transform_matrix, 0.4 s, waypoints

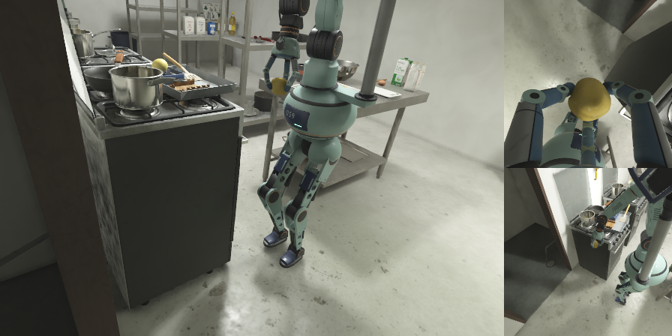R 350 151 1057, 20 17 -97, 5 -99 -16, 46, tips 0 -30 147, 27 16 147, -27 16 147. Base. Camera 1060 888 1314, -56 -66 -49, -79 60 10
matrix: 0.979 0.052 0.197 0.350 0.018 -0.986 0.167 0.151 0.203 -0.159 -0.966 1.057; gripper: 0.046; thumb: 0.000 -0.030 0.147; index: 0.027 0.016 0.147; middle: -0.027 0.016 0.147
base: 0.000 0.000 0.000

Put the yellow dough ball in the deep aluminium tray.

matrix: 0.979 0.052 0.198 0.350 0.018 -0.986 0.167 0.151 0.203 -0.160 -0.966 1.058; gripper: 0.043; thumb: 0.000 -0.028 0.146; index: 0.026 0.014 0.146; middle: -0.027 0.015 0.147
base: -0.003 -0.054 0.000
